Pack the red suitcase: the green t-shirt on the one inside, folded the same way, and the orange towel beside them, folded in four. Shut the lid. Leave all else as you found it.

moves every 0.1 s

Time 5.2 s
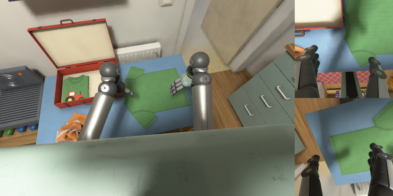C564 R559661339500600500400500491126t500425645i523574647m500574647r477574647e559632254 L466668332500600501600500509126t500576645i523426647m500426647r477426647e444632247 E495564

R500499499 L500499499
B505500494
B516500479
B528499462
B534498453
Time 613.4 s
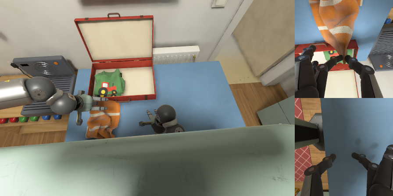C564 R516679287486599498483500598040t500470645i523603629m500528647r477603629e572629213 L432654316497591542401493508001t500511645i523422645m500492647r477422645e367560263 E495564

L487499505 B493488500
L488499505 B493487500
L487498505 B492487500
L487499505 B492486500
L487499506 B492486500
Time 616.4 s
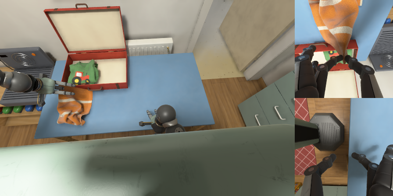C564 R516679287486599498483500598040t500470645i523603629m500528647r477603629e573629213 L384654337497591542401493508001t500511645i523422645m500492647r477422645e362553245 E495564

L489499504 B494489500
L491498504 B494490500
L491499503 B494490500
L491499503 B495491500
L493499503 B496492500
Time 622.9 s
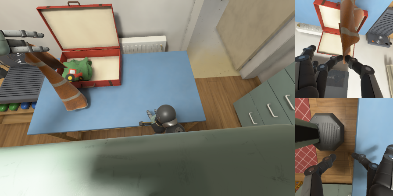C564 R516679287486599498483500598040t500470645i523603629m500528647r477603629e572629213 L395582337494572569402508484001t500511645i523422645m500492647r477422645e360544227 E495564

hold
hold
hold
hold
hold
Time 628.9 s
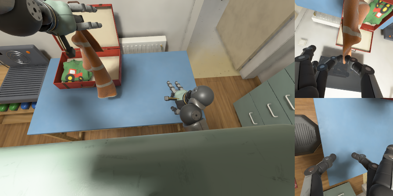C564 R540655319473591532496465594040t500470645i523603629m500528647r477603629e570631222 L446569350493561579403513481001t500511645i523422645m500492647r477422645e381511276 E495564

R517479527509503504500 L538496511504499499500e544462522
R514479526509503505500 L537496512504500499500e546464517
R512480524509502504500 L535496511504500500500e546467514
R510481522508501504500e478501523 L532497510504500500500e547470511
R509482521508501504500e484500525 L530498510504500500500e544478509
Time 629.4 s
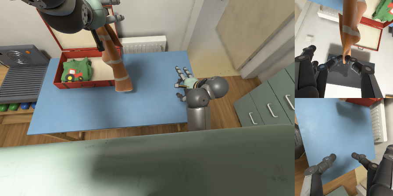C564 R546645331467583546503452588040t500470645i523603629m500528647r477603629e554632232 L463568356492556582403514481001t500511645i523422645m500492647r477422645e407492285 E495564

R508482520508501504500e489500526 L528498511504501500500e541482507
R506483518507501504500e495500525 L526498510504501500500e538487506
R505484517507501503500e496499523 L524498509504500500500e533494509
R504486515506501503500e494499521 L522498508504500500500e527500510
R503486514506501503500e497499520 L520499508503500500500e523502510
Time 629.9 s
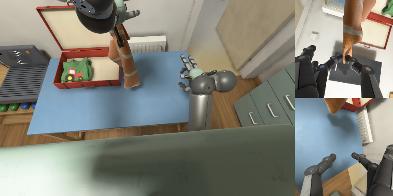C564 R549635343462572558508441580040t500470645i523603629m500528647r477603629e549632244 L478567363492549587403515483001t500511645i523422645m500492647r477422645e426485289 E495564

R502487513506501503500e500498519 L517499508503500500500
R501489510504500502500e498498515 L513499506503500500500
R500494504502500501500e496499508 L507499502
L502499499
hold
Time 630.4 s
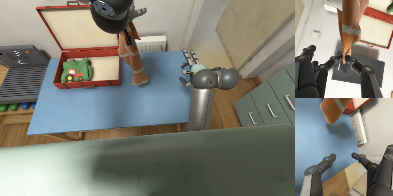C564 R549632346461568562511437577040t500470645i523603629m500528647r477603629e548631250 L482567365492547588403516483001t500511645i523422645m500492647r477422645e433486291 E495564

hold
hold
hold
hold
hold
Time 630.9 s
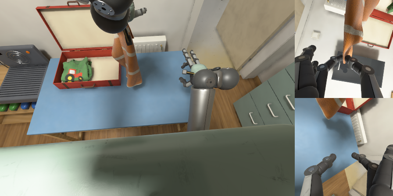C564 R549632346461568562511437577040t500470645i523603629m500528647r477603629e548631250 L482567365492547588403516483001t500511645i523422645m500492647r477422645e433486291 E495564

hold
R500499499
hold
hold
hold
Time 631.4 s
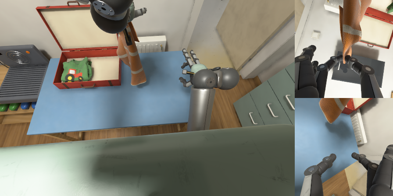C564 R549632346461568562511437577040t500470645i523603629m500528647r477603629e548631250 L482567365492547588403516483001t500511645i523422645m500492647r477422645e433486291 E495564

hold
hold
hold
hold
hold
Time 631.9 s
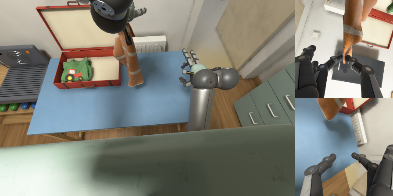C564 R549632346461568562510437577040t500470645i523603629m500528647r477603629e549631250 L482567365492547588403516483001t500511645i523422645m500492647r477422645e433486291 E495564

hold
hold
hold
hold
hold
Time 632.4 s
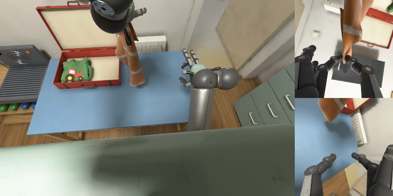C564 R549632346461568562510437577040t500470645i523603629m500528647r477603629e549631250 L482567365492547588403516483001t500511645i523422645m500492647r477422645e433486291 E495564

hold
hold
hold
hold
hold
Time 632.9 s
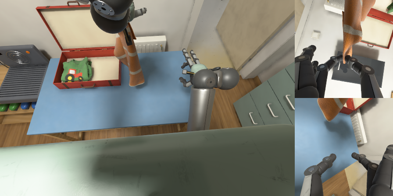C564 R549632346461568562511437577040t500470645i523603629m500528647r477603629e549631250 L482567365492547588403516483001t500511645i523422645m500492647r477422645e433486291 E495564

hold
hold
hold
hold
hold
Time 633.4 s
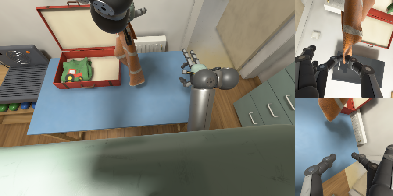C564 R549632346461568562511437577040t500470645i523603629m500528647r477603629e548631250 L482567365492547588403516483001t500511645i523422645m500492647r477422645e433486291 E495564

hold
hold
hold
hold
hold
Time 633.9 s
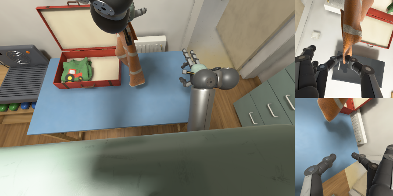C564 R549632346461568562511437577040t500470645i523603629m500528647r477603629e548631250 L482567365492547588403516483001t500511645i523422645m500492647r477422645e433486291 E495564

hold
hold
hold
hold
hold
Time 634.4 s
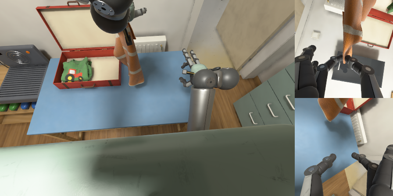C564 R549632346461568562510437577040t500470645i523603629m500528647r477603629e548631250 L482567365492547588403516483001t500511645i523422645m500492647r477422645e433486291 E495564

hold
hold
hold
hold
hold
